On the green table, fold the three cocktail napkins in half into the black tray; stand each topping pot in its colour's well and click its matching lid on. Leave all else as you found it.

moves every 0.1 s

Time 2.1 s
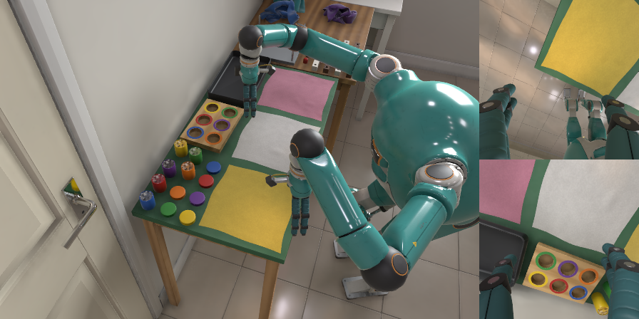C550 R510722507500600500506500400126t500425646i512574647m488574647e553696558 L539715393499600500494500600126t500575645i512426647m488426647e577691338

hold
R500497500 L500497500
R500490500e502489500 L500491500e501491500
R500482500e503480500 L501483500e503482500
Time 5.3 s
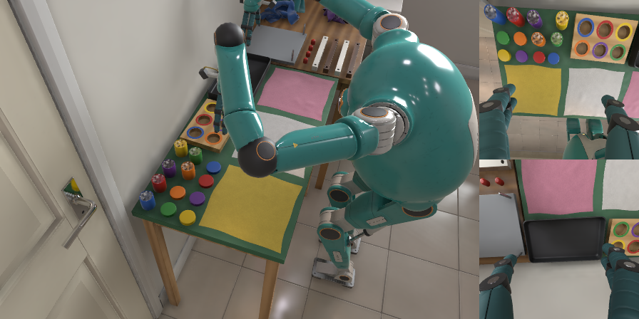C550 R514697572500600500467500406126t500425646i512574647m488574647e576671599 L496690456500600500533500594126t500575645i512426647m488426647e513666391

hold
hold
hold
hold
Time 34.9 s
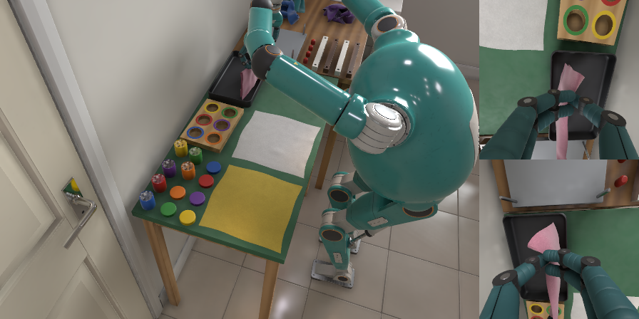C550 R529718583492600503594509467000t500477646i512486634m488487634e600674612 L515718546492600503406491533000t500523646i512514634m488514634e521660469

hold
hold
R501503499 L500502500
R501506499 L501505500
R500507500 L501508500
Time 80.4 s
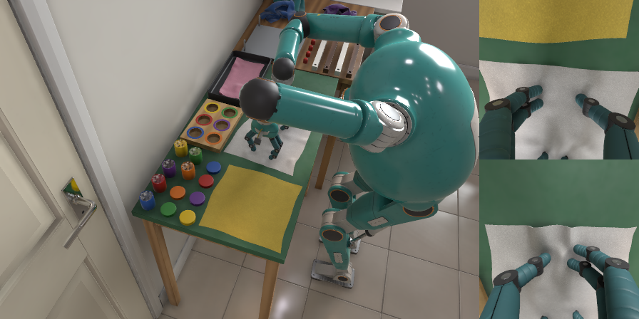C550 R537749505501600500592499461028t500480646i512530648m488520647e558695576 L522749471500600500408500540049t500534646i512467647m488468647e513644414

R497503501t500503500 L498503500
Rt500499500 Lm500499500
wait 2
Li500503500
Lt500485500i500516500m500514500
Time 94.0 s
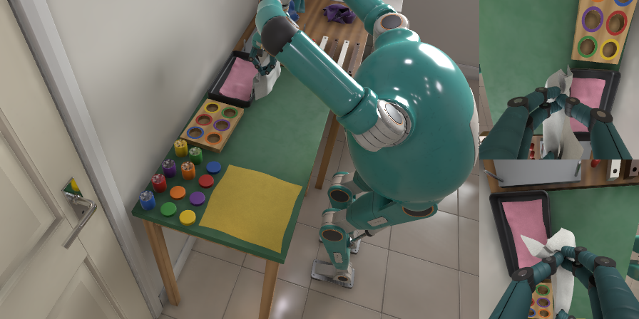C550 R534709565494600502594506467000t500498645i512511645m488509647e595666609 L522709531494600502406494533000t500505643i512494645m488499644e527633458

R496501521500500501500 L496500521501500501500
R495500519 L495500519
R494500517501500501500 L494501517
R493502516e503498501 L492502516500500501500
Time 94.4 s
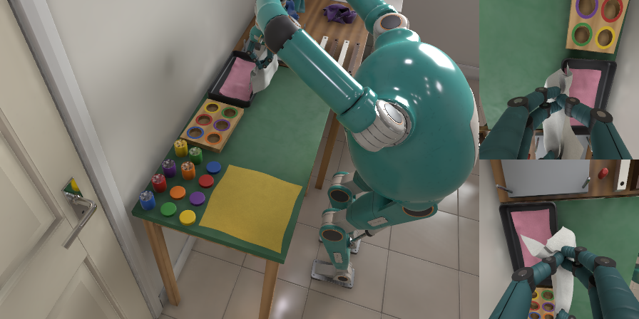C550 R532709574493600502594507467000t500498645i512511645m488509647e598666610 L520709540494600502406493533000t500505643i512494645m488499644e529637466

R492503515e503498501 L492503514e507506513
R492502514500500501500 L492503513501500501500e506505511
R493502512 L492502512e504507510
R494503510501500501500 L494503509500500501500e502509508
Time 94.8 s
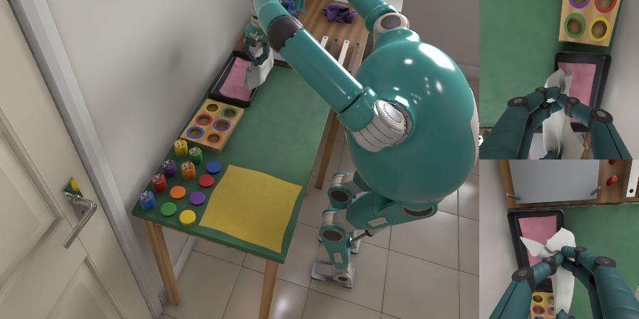C550 R528710580492600502594508467000t500498645i512511645m488509647e599666610 L516710546493600503406492533000t500505643i512494645m488499644e531640472

R496501506 L496501505e502504505
hold
R500500500
hold
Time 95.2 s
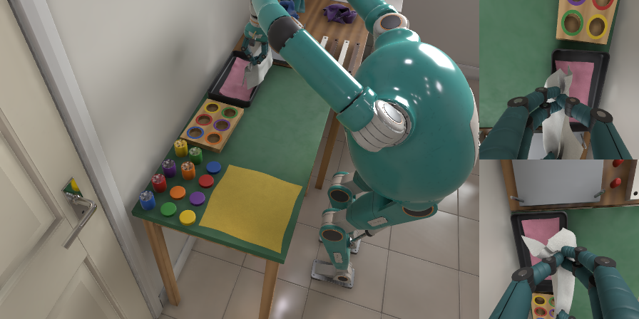C550 R527710581492600503594509467000t500498645i512511645m488509647e599666610 L515710547492600503406491533000t500505643i512494645m488499644e532641473

hold
hold
L500500500
hold
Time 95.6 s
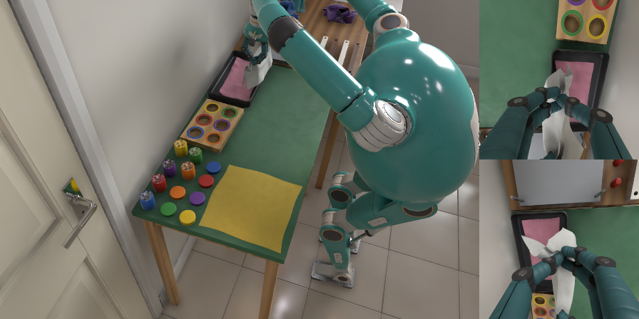C550 R527710581492600503594509467000t500498645i512511645m488509647e599666610 L515710547492600503406491533000t500505643i512494645m488499644e532641473

hold
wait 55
Lt500486492
Lt500518503
hold
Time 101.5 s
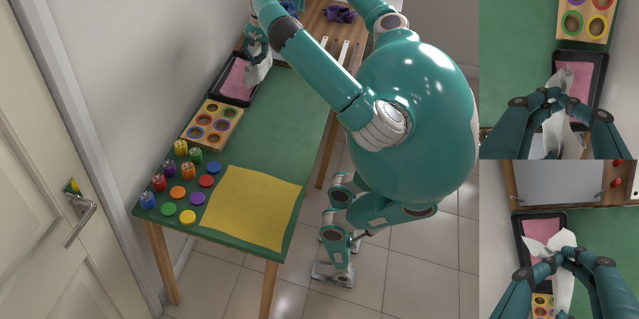C550 R527710581492600503594509467000t500498645i512511645m488509647e599666610 L515710547492600503406491533000t500510644i512497644m488503642e532641473

hold
hold
Lm500504497
hold
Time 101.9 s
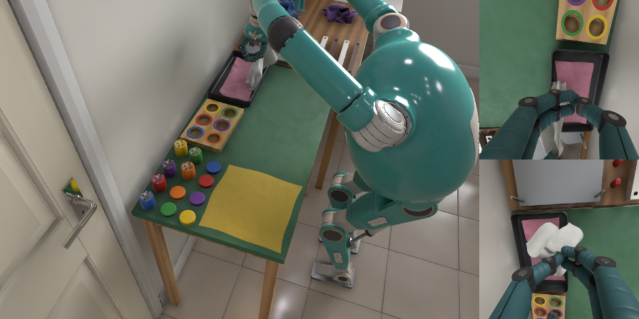C550 R527710581492600503594509467000t500498645i512511645m488509647e599666610 L515710547492600503406491533000t500523646i512515634m488516635e532641473

hold
hold
hold
Rt500504494
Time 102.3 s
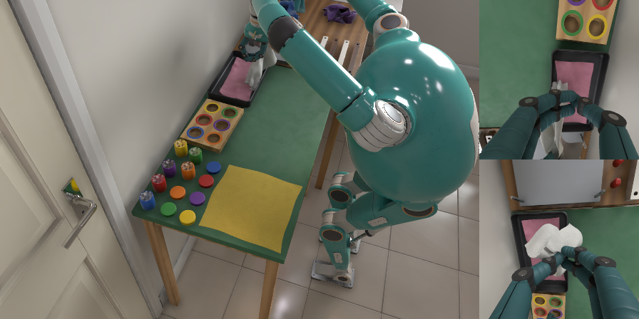C550 R527710581492600503594509467000t500498645i512511645m488509647e599666610 L515710547492600503406491533000t500523646i512515634m488516634e532641473

Rt500486499
Rt500485500
Rt500487501
Rt500494500
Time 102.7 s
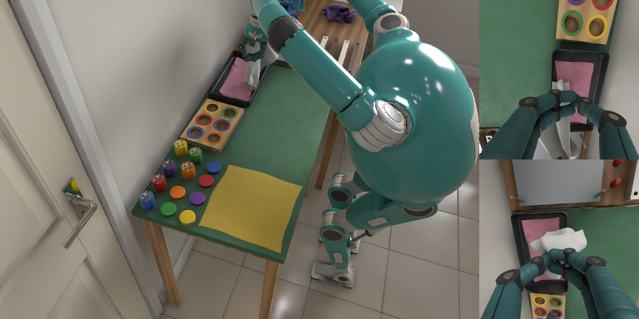C550 R527710581492600503594509467000t500479646i512492636m488489637e599666610 L515710547492600503406491533000t500523646i512515634m488516634e532641473

hold
hold
hold
hold
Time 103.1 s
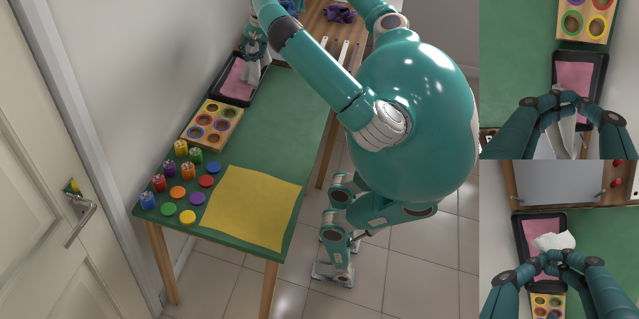C550 R527710581492600503594509467000t500476646i512491635m488485634e599666610 L515710547492600503406491533000t500523646i512515634m488516634e532641473

hold
hold
hold
hold
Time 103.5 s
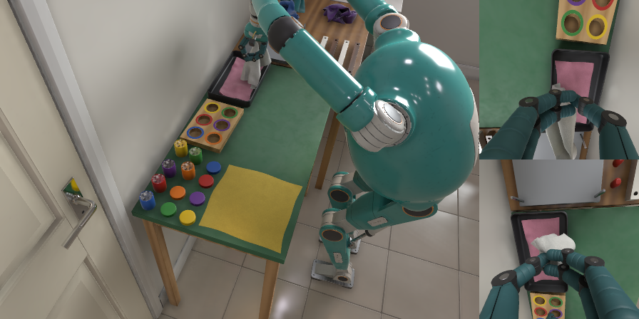C550 R527710581492600503594509467000t500476646i512491635m488485634e599666610 L515710547492600503406491533000t500523646i512515634m488517634e532641473

hold
hold
Lt500499500
hold
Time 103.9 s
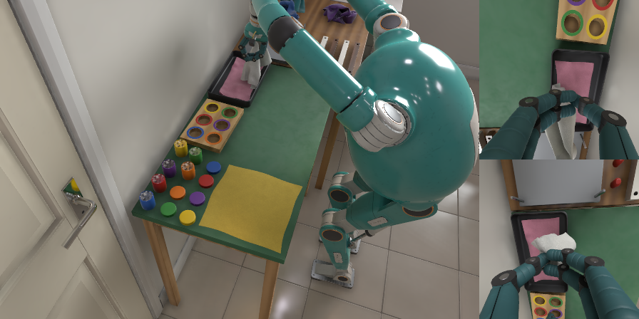C550 R527710581492600503594509467000t500476646i512491635m488485634e599666610 L515710547492600503406491533000t500523646i512515634m488517634e532641473

hold
hold
Lt500498499
hold
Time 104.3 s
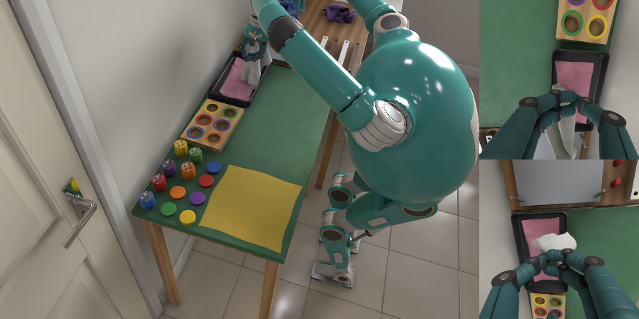C550 R527710581492600503594509467000t500476646i512491635m488485634e599666610 L515710547492600503406491533000t500523646i512515634m488517634e532641473

Lt500491499i500484509m500486507
R499496500500500502500 L499499497502500500500t500500499i500462513m500463512
R498492500501500504500 L499498493504500499500t500509499i500458511m500458511
R497489500502500505500 L499497491505500498500t500511500m500469506
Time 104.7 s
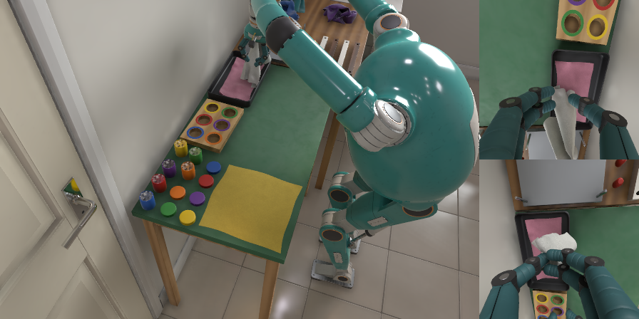C550 R527708582488599504594513468000t500476646i512491635m488485634e600666610 L515710545493600507406491532027t500525645i512480646m488482646e530640470

R497488500502500506500 L499497490506500498500i500485501m500482502
R497486500502500507500 L498497489507500498500t500504501
R498486500502500508500 L498497487507500497500
R498485498503500508500 L499498486507500497500t500501500
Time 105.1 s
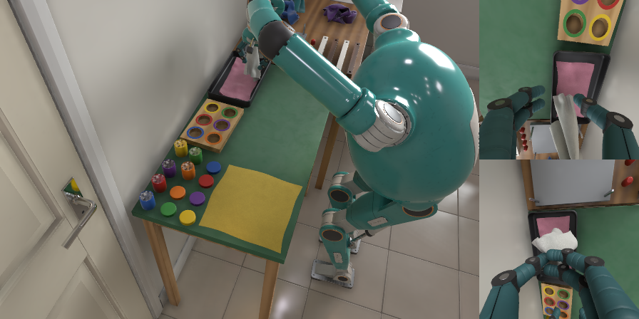C550 R525702582477597508592524468000t500476646i512491635m488485634e602664611 L514709541496599517406491532043t500531646i512471646m488470647e525637460

R498485498503500509500 L500499485508500497500
R499485498503500509500 L500499485508500497500
R500485497503500509500 L500499484508500497500
R501484495503500509500 L501501484508500497500
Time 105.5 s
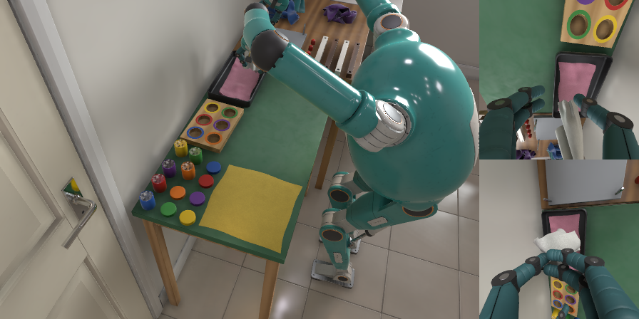C550 R525695580464592513587538470000t500476646i512491635m488485634e606661612 L515708534500596529405491530044t500531645i512470646m488470647e520635447

R503484492502500508500 L501502483508500497500
R504483490502500507500 L502503482508500497500
R505482488503500507500 L502503482509500497500
R507484485503500507500 L503505481509500496500
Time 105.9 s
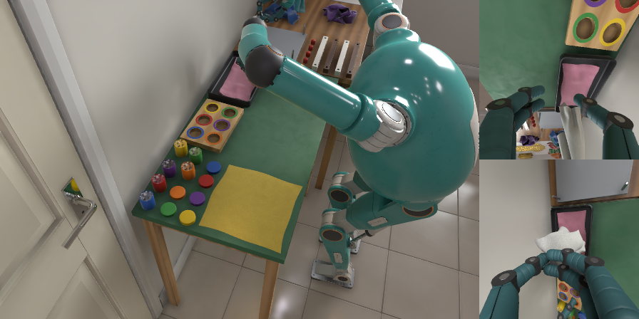C550 R527687576454587516582549472000t500476646i512491635m488485634e608659612 L515710527504591541405491529044t500531645i512470646m488470647e516636433

R508485483502500508500 L503506481508500496500
R509488482502500508500 L504507481509500497500
R509491482502500507500 L504507482509500497500
R508494482502500506500 L505507482509500497500
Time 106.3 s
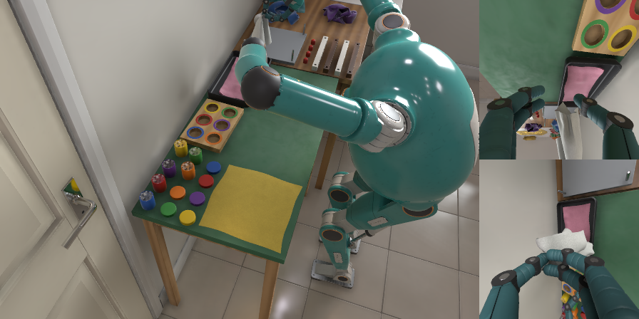C550 R530682568444580519576560473000t500476646i512491635m488485634e609657611 L517712519509584553404492528044t500531645i512470646m488470647e514640419

R508498482502500504500 L505508482509500497500
R507500482e492494497 L505508483508500497500
R507500482e490495497 L505509485508501497500
R507500483500500500500 L506509486508501496500
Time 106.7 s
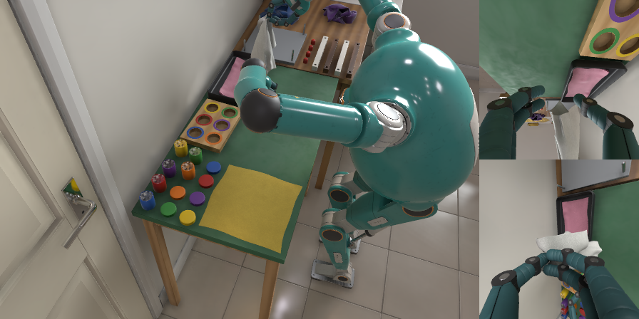C550 R533682560442579521574562474000t500476646i512491635m488485634e606655610 L520716512513576563404493528044t500531645i512470646m488470647e514645406

R506501482 L506509486508501496500
R506500482500500501500 L505509487508501496500
R507500482 L505510488507502496500
R507500483 L506510488507502496500
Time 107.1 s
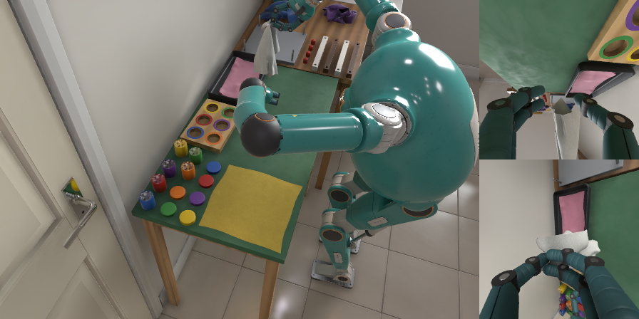C550 R536682552441578521573563474000t500476646i512491635m488485634e599654608 L522720506519568571405496529044t500531645i512470646m488470647e514654396

R506500483 L506511489507501496500
R506500483500500500500 L506511490507501497500
R506500483 L506510491506502497500
R506500484 L505510491506502497500
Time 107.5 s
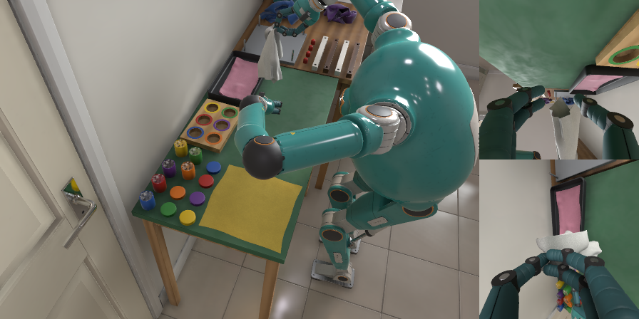C550 R539682545440578521573563474000t500476646i512491635m488484634e592653604 L525724502524559577405498531044t500531645i512470646m488470647e515663388

R505500485501500501500 L506510492506501497500
R505501486e488492491 L505509493505501497500
R505500487e490491491 L505509494504501497500
R504500489 L504508495504501498500
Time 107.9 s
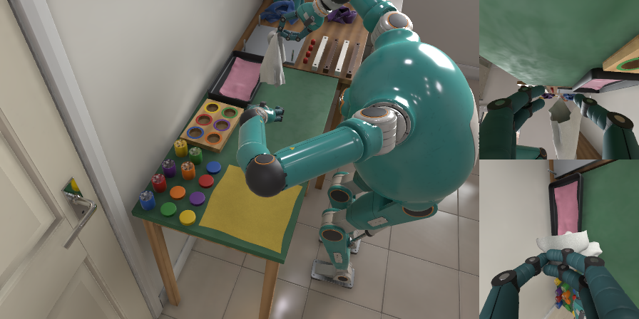C550 R541682539439577521572564475000t500476646i512491635m488484634e586649600 L527728499527553581405499533044t500531645i512470646m488470647e517672383

R503500490 L504506495504500498500
R502500494 L502504497
hold
R500500500
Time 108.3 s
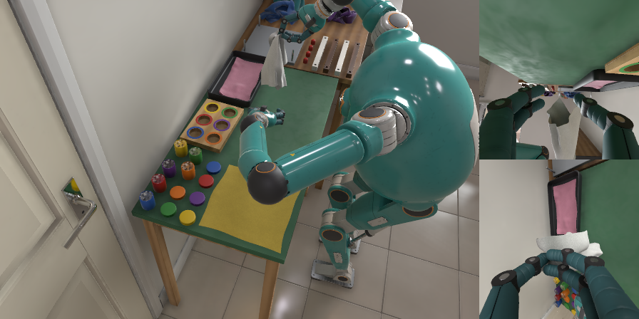C550 R541682537440577521573564475000t500476646i512491635m488484634e583648598 L528730498528550582405500532044t500531645i512470646m488470647e518676380

hold
hold
hold
hold
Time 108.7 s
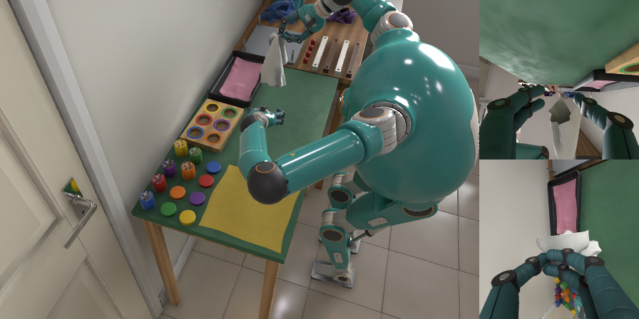C550 R541682536440577521573564475000t500476646i512491635m488484634e583648598 L528730498528550582405500532044t500531645i512470646m488470647e518676380

hold
hold
hold
hold
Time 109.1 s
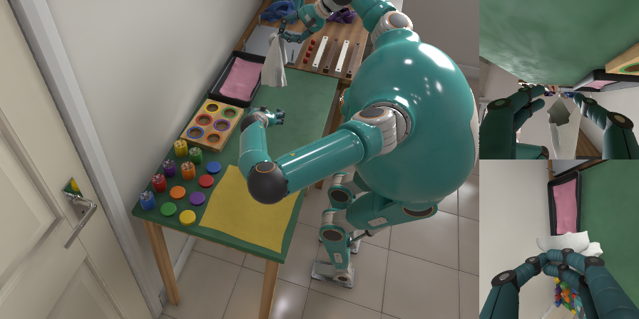C550 R541682536440577521573564475000t500476646i512491635m488484634e583648598 L528730498528550582405500532044t500531645i512470646m488470647e518676380

hold
hold
hold
hold
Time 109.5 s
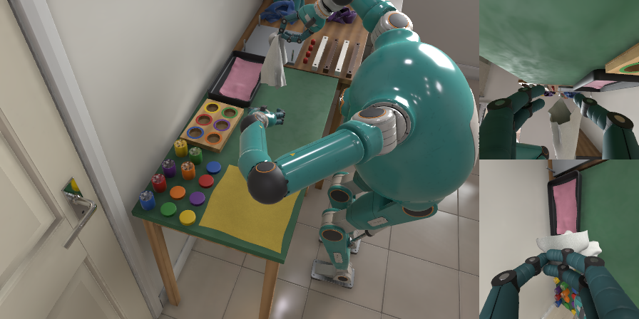C550 R541682536440577521573564475000t500476646i512491635m488484634e583648598 L528730498528550582405500532044t500531645i512470646m488470647e518676380

hold
hold
hold
hold
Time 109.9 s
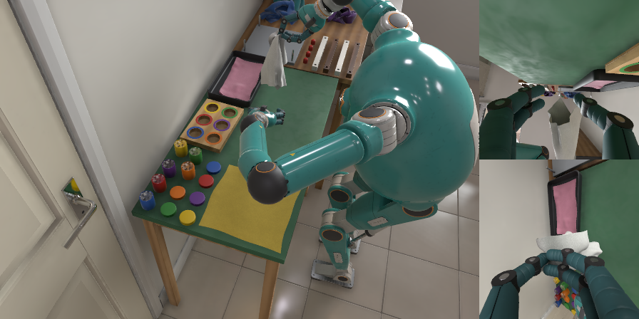C550 R541682536440577521573564475000t500476646i512491635m488484634e583648598 L528730498528550582405500532044t500531645i512470646m488470647e518676380

hold
hold
R498500500500501500500 L500500502501499500500
R497500500500503500500 L500500504502496500500
R496500500500504500500e498494496 L500501506502494500500
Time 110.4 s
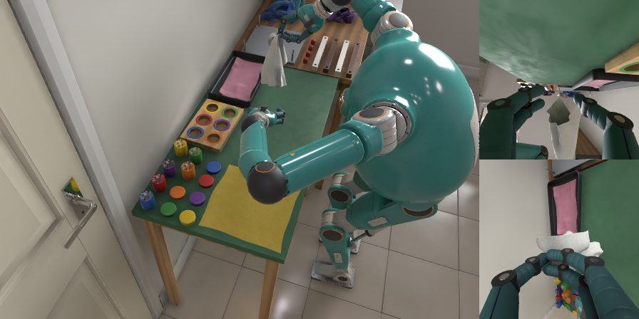C550 R541682537440577523572564474000t500476646i512491635m488484634e582648597 L528730499526549583405499530044t500531645i512470646m488470647e518676381

R495500500500504500500e500491496 L499500507502493500500
R494500500500505500500e499490495 L500500508502493500500
R493500500500506501500e497492495 L500500508503492500500
R493500500500506501500e496494495 L500500508503491500500
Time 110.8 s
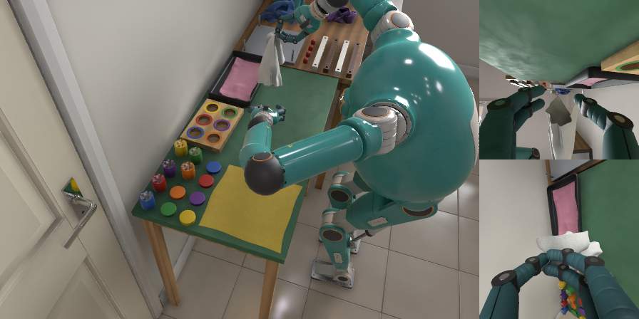C550 R538682537442577527570564468000t500476646i512491635m488484634e581644595 L527730503516546587402498519044t500531645i512470646m488470647e516671384

R493500500500506500500e496493493 L500499509503491500500
R493500501500507500500e496492493 L499499510503490501500
R492500501500507500500e495493492 L499500510504489500500
R492500500500507500500e495493492 L498500510504489500500
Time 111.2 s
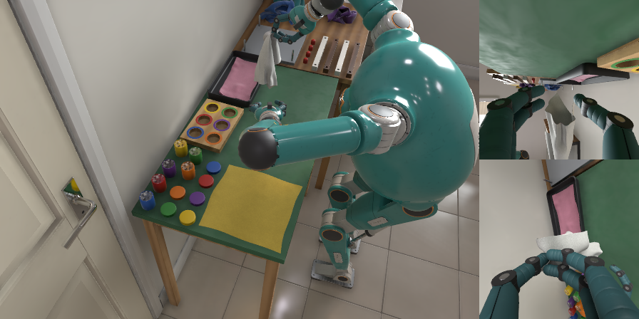C550 R535682537445577533566564461000t500476646i512491635m488484634e579641592 L527729507503541591400498504044t500531645i512470646m488470647e512662395

R492500500500507500500e495493491 L499501510503489500500
R492500500500507500500e495493491 L499500511503489501500
R492500500500507500500e496492492 L499500511504489501500
R491500501500507500500e496493492 L499500510504490500500
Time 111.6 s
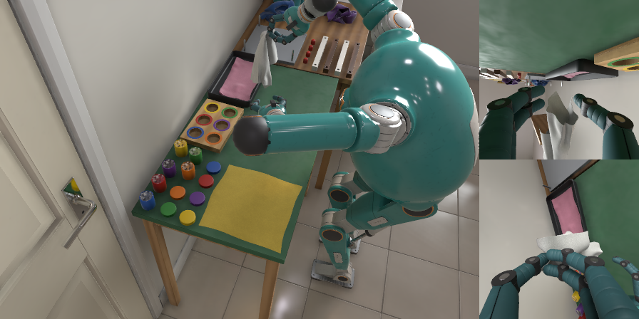C550 R531682537449577539562564454000t500476646i512491635m488484634e577638588 L526730512487536592401497487044t500531645i512470646m488470647e509662405

R491500500500507500500e496493492 L500500510503490500500
R492500500500506500500e497493492 L500500510503490500500
R493500501500506501500e498493492 L500500510503490500500
R493499500500506501500e497493492 L499500510504490500500
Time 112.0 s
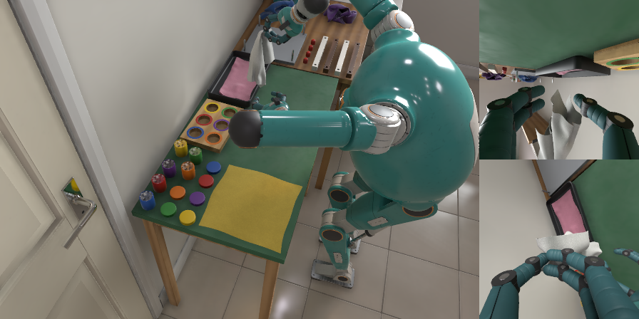C550 R528682538453577543556564448000t500476646i512491635m488484634e576635584 L525729516473531591404498473044t500531645i512470646m488470647e507666414

R494500500500506500500e497493491 L499500509503491500500
R494500500500505500500e498493491 L499500508503492500500
R494500500500504500500e499494493 L499500507502493501500
R495500500500504500500e500493494 L500500506502494501500
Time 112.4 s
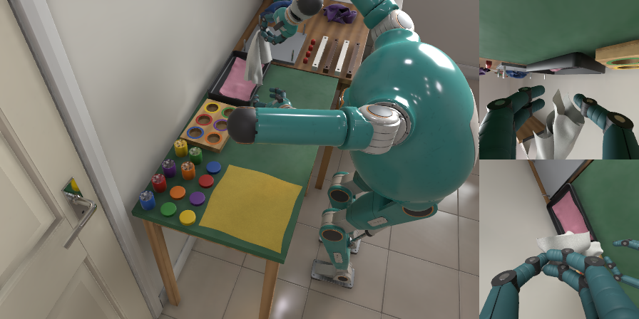C550 R525682538456577547552564444000t500476646i512491635m488484634e575632581 L525729520462527588408499461044t500531645i512470646m488470647e506671422

R496500501500503500500e500494494 L500500505502495500500
R498500500500502500500 L500500503
R500500500
hold
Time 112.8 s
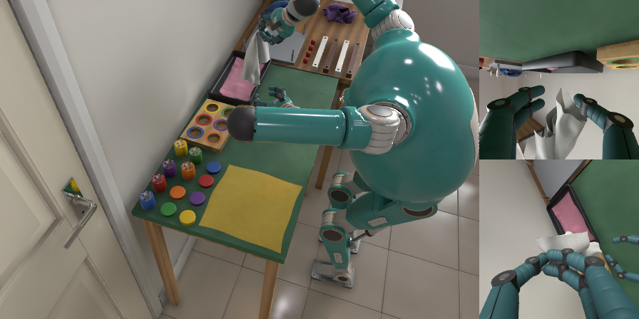C550 R524682538458577549550564442000t500476646i512491635m488484634e574631579 L525729521458526587410500457044t500531645i512470646m488470647e506674425

hold
hold
hold
hold
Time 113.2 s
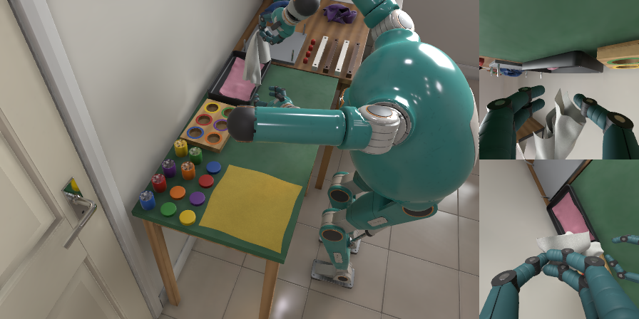C550 R524682538458577549550564442000t500476646i512491635m488484634e575631579 L525729521458526587410500457044t500531645i512470646m488470647e506674425

hold
hold
hold
hold
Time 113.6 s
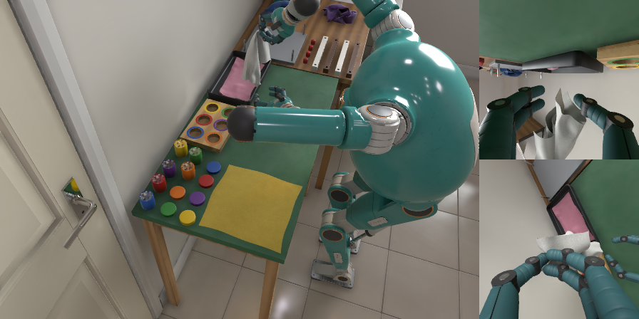C550 R524682538458577549550564442000t500476646i512491635m488484634e575631579 L525729521458526587410500457044t500531645i512470646m488470647e506674425

hold
hold
L499500503
L497499506
L496498508
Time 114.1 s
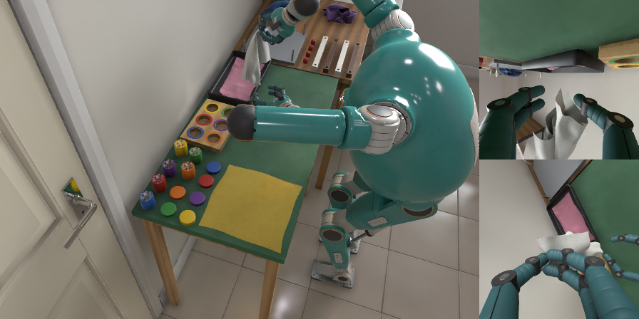C550 R524682538458577549550564442000t500476646i512491635m488484634e575631579 L524729523458526587410500457044t500531645i512470646m488470647e506674426

L495498509
L495499510
L495498511
L495498511
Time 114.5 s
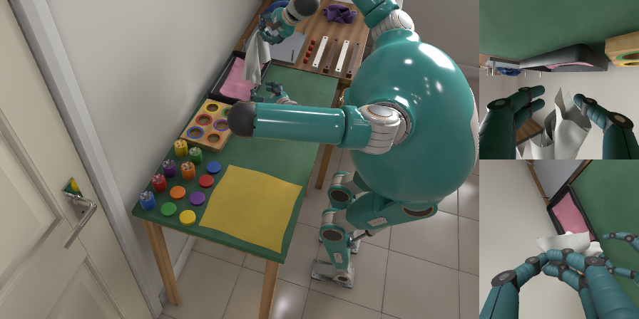C550 R524682538458577549550564442000t500476646i512491635m488484634e575631579 L522728527458526587410500457044t500531645i512470646m488470647e506673428

L495498511
L495499510
L495499509
L495499508e501496507
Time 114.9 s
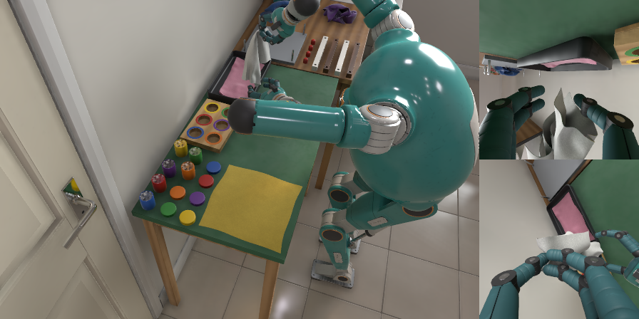C550 R524682538458577549550564442000t500476646i512491635m488484634e575631579 L519728532458526587410500457044t500531645i512470646m488470647e506672431

L497499506
L499499504
hold
L500500500
hold
Lt500496500i500504500m500504500
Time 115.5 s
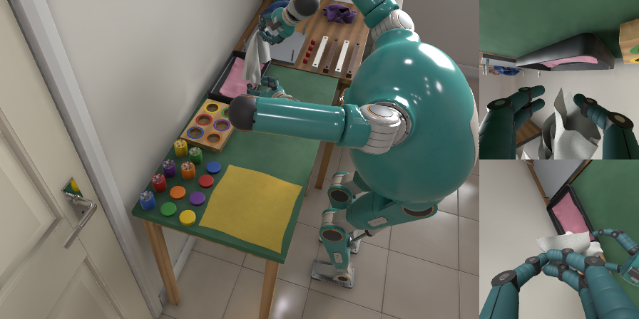C550 R524682538458577549550564442000t500476646i512491635m488484634e575631579 L519727533458526587410500457044t500531645i512470646m488470647e506671432

Lt500495500i500505500m500505500
Lt500495500m500505500
Lt500495500i500505500m500505500
Lt500495500i500505500m500505500
